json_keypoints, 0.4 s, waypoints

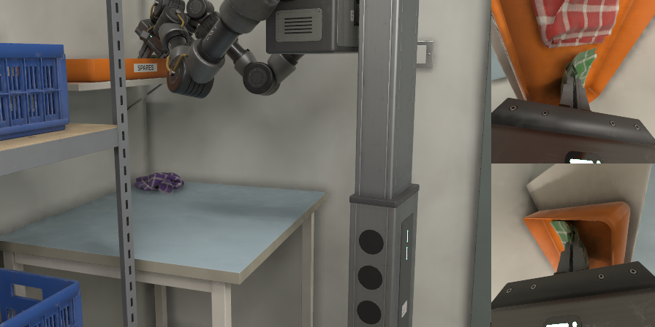R 691 -121 1242, 65 22 -73, -73 -8 -68, 3. L 679 -13 1235, 68 -15 -72, 73 8 68, 3. Base. Camera -532 1389 1236, 50 -85 -18, -86 -51 -1
{"right": {"points": [613.1, -147.0, 1329.4, 699.3, -120.2, 1249.6, 682.7, -122.1, 1234.2]}, "left": {"points": [597.2, 5.3, 1321.3, 687.5, -11.9, 1243.2, 670.5, -13.9, 1227.5]}, "base": [0.0, 0.0, 0.000]}

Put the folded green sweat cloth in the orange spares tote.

{"right": {"points": [609.6, -147.3, 1315.0, 692.6, -121.1, 1231.8, 677.6, -122.8, 1218.7]}, "left": {"points": [593.9, 4.1, 1307.5, 681.9, -13.2, 1227.0, 664.7, -15.2, 1211.8]}, "base": [0.1, 0.0, 0.000]}
